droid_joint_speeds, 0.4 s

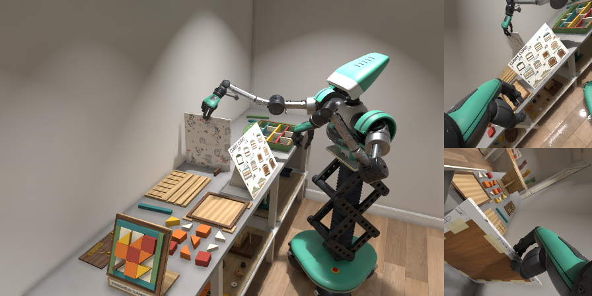R joints 84 28 -11 38 52 -78 -70, 721 -387 322, 40 -13 -91, 61 77 16, 9, tips 14 29 124, 24 53 127, 6 54 125, -10 43 56, -22 42 51. L joints 70 52 -20 103 94 -106 -13, 449 245 391, 0 0 -100, -54 84 0, 18, tips 15 -31 125, 24 -64 125, 7 -64 125, -10 -40 66, -21 -39 59. Torso joints 271. Base. Camera 1220 1552 1089, -26 -86 -43, -96 29 0

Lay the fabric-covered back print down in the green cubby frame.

[0.00, 0.00, 0.00, -0.02, 0.00, 0.01, -0.02, 0.84, 0.003, 0.009, 0.003, -0.002, 0.009, 0.000, 0.000, 0.012, 0.001, 0.000, -0.006, 0.015, 0.002, -0.005, 0.012, 0.00, 0.00, 0.00, 0.00, 0.00, 0.00, 0.00, 0.81, 0.000, 0.000, 0.000, 0.000, 0.000, 0.000, 0.000, 0.000, 0.000, 0.000, 0.000, 0.000, 0.000, 0.000, 0.000, 0.000, 0.000, 0.000, 0.000]
